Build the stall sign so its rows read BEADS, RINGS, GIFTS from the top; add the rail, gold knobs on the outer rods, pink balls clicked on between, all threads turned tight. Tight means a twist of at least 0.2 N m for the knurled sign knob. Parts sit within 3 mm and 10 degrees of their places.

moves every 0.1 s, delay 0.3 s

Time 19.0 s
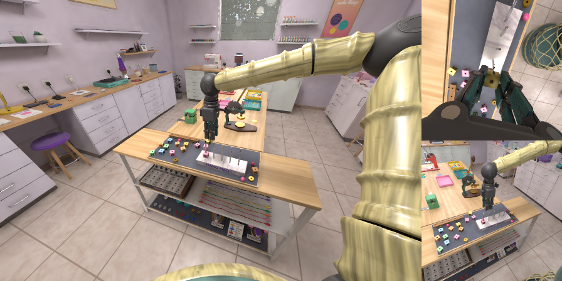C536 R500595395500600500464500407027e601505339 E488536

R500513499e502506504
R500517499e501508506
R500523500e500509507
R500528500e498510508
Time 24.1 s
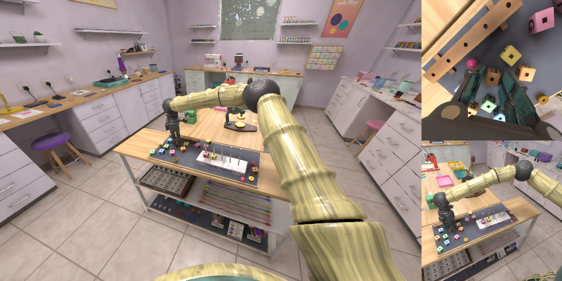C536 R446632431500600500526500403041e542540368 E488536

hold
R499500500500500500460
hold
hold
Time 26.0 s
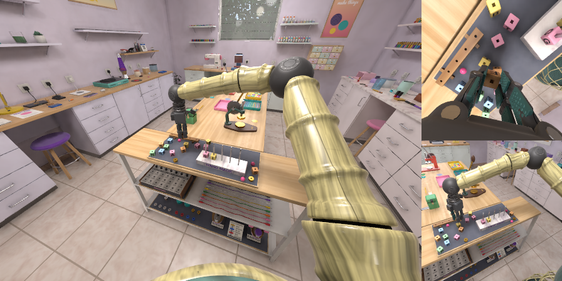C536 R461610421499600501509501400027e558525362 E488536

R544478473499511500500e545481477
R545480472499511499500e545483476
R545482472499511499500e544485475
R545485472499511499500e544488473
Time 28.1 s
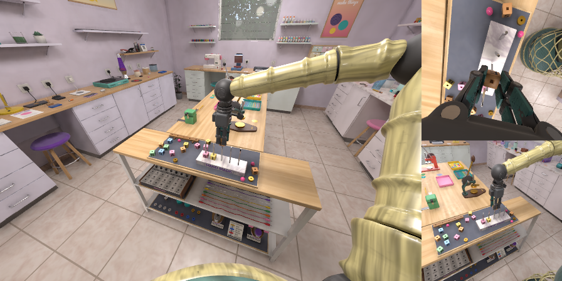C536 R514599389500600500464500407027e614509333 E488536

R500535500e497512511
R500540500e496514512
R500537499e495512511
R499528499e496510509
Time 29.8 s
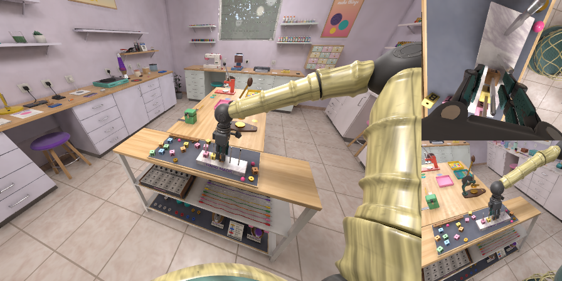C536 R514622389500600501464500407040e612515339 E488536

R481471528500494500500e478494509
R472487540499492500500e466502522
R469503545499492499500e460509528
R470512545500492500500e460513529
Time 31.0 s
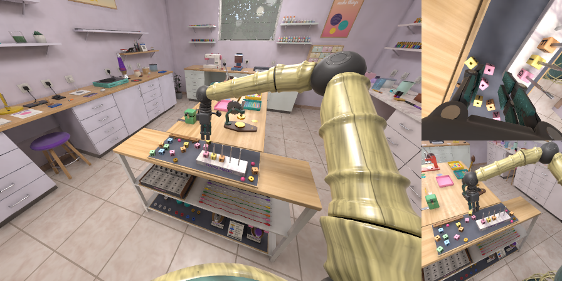C536 R493616422501600499485499401041e585523356 E488536

hold
hold
hold
R500509499
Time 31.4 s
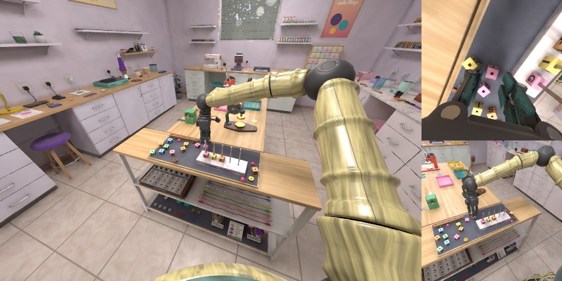C536 R492624423500600500487500401041e584526358 E488536

R500519499
R500522499
R500519500e499510505
R499513500
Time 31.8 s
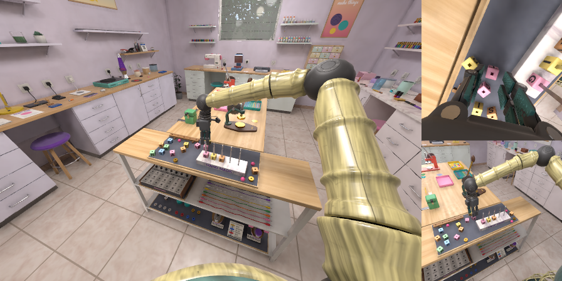C536 R492625423500600500487500401041e584526358 E488536

R500507500
R500503500
hold
hold
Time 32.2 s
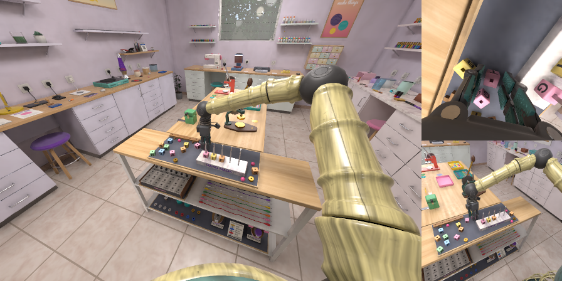C536 R492633423500600500487500401041e583530360 E488536

R499499500500500500460
hold
hold
R500500499
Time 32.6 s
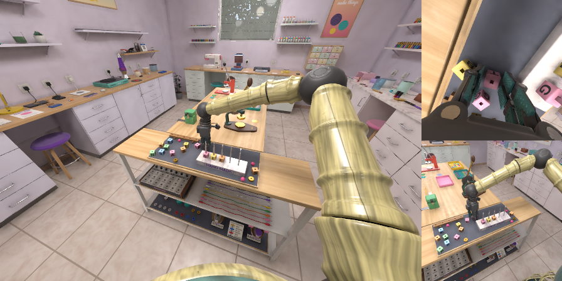C536 R492634423500600500487500401041e583530360 E488536

hold
hold
hold
R500488500
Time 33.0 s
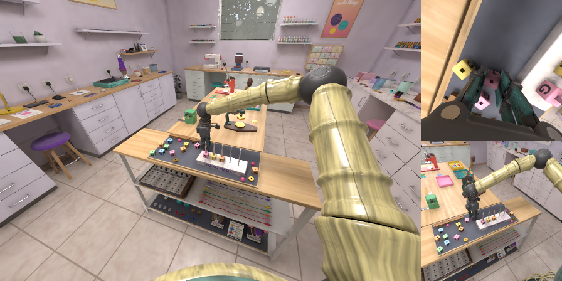C536 R492634423500600500487500401027e583530360 E488536

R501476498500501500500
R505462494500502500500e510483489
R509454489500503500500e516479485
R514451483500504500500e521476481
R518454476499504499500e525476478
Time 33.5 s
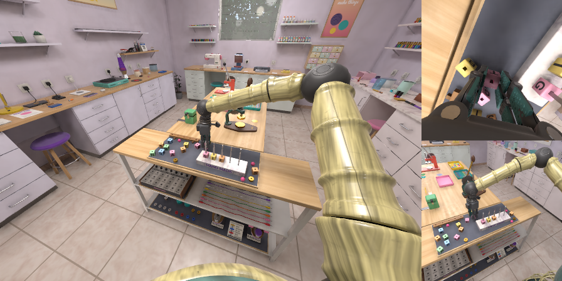C536 R492629422500600500486500401027e584527358 E488536

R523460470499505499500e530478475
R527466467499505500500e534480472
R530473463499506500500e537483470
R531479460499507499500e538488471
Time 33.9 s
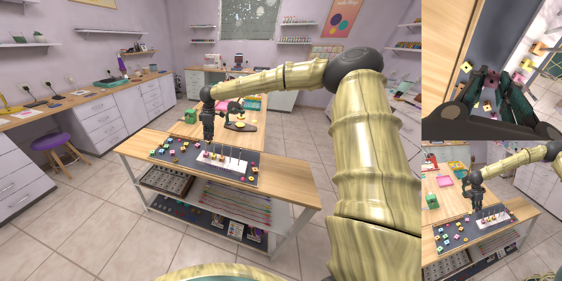C536 R498609415500600501481500402027e593518350 E488536

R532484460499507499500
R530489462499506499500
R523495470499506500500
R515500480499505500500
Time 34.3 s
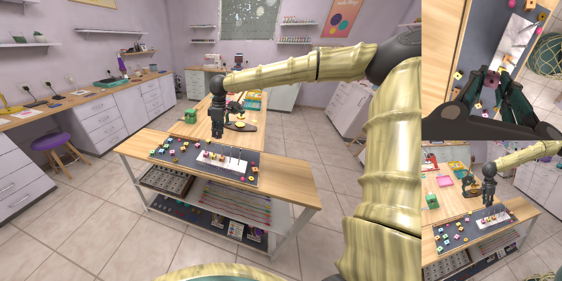C536 R510597400500600501472501404028e609510338 E488536

R507503491e509503495
R502504497e503504501
hold
R500501500
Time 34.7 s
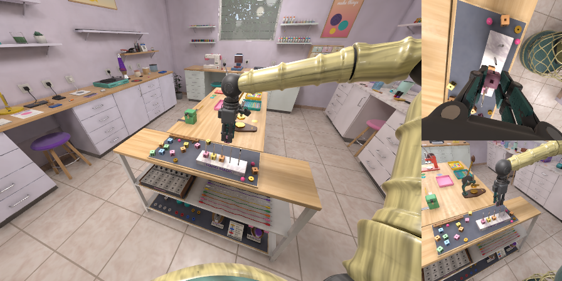C536 R520594387499600501464500407027e621508328 E488536

hold
hold
hold
R505505497
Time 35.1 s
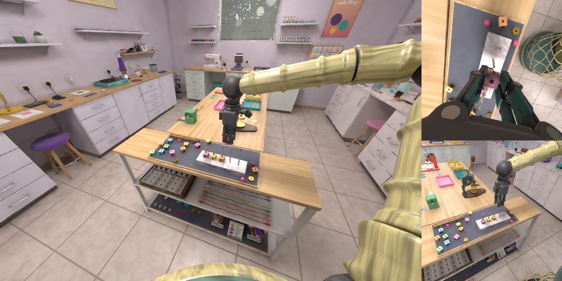C536 R521595386500600500463500407027e622509328 E488536

R511510495
R510511495
R505510497
R501512499500500499500
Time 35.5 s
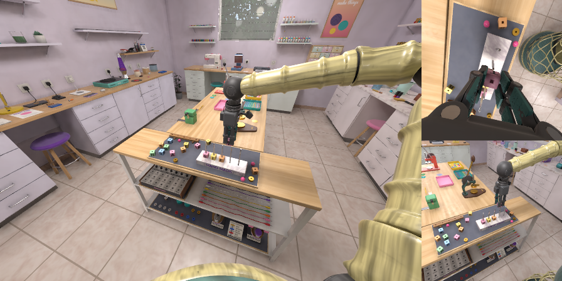C536 R523597386500600500463500407027e623510327 E488536

R500516500
R500522500e499509507
R500528500e500512509
R500536500e498512511
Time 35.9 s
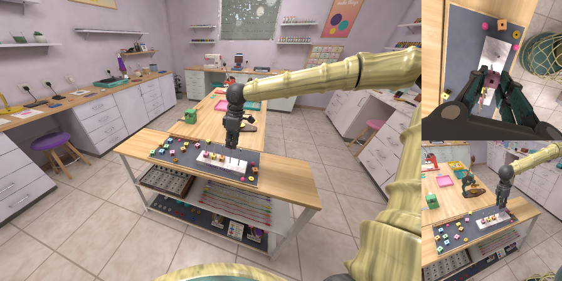C536 R525602385500600500463500407027e625512327 E488536

R499540499e496511512
R499536499e496512512
R500528500
R500517500
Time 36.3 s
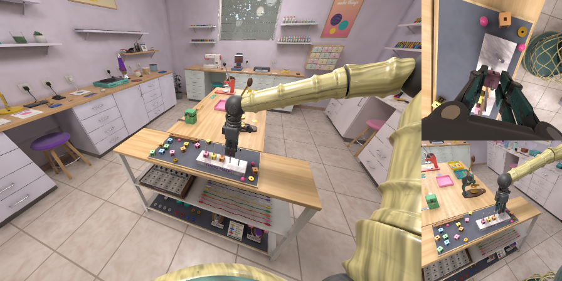C536 R525616385500600500463500407027e624515331 E488536

R499509499500500500510
R500503499500500500509
R500500500
hold
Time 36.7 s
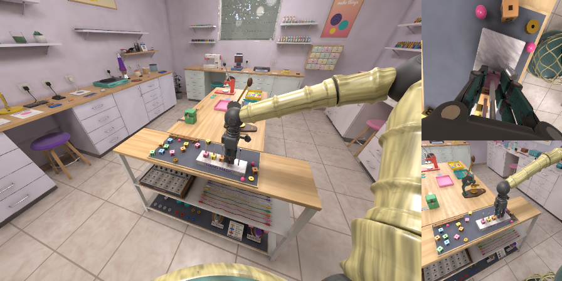C536 R525626385500600500463500407027e622520335 E488536

hold
hold
R500489500500500500504
R500476500
R499463499e506490488
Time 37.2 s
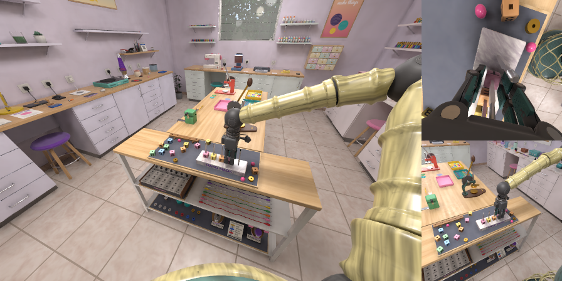C536 R525627385500600500463500407037e622520335 E488536

R498454499e506488486
R497452501500502500500e502485487
R492455504500505500500e495482491
R477469510500510499500e477481504
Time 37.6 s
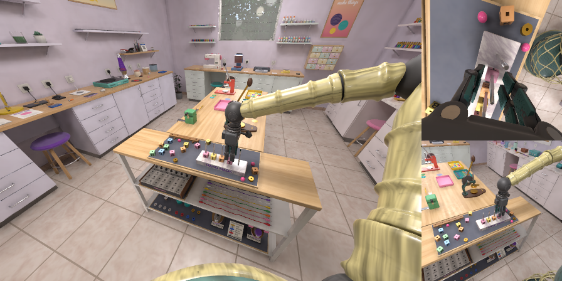C536 R525617385500600500463500407041e624517332 E488536

R461483517500515499500e459481516
R451493520500516500500e450484521
R450496521500515500500e449487522
R452499521500515500500e449491521
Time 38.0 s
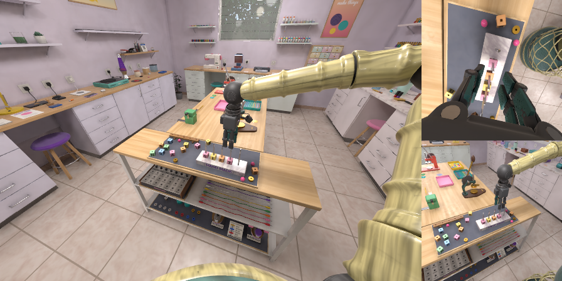C536 R520599387500600500456500410041e620510329 E488536

R451503521500515500500e449494520
R450506521500514501500e449498519
R450508521501514501500e449501519
R452513520501514500500e449505518
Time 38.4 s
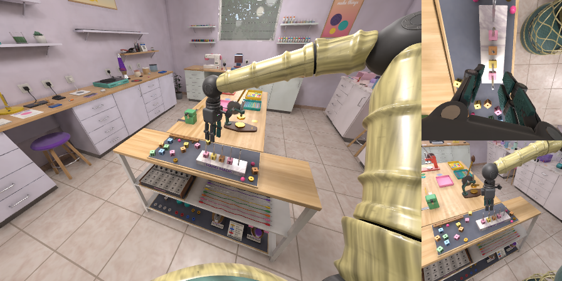C536 R500597396501600500436500423041e598504339 E488536

R454518519501514500500e450508517
R456524519501513500500e452513517
R460530518501513501500
R469537514501512501500
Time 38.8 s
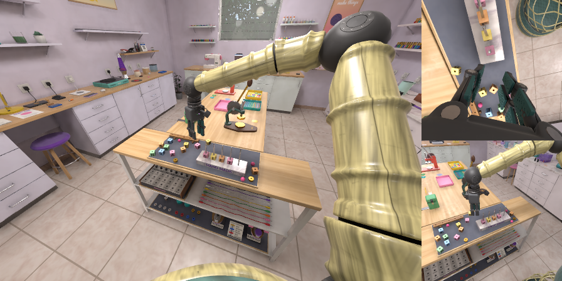C536 R479600405501600499421500438041e576504347 E488536

R479539509501510501500
R489533505501506500500
R496524502501504500500e493512507
R499513500e500508505
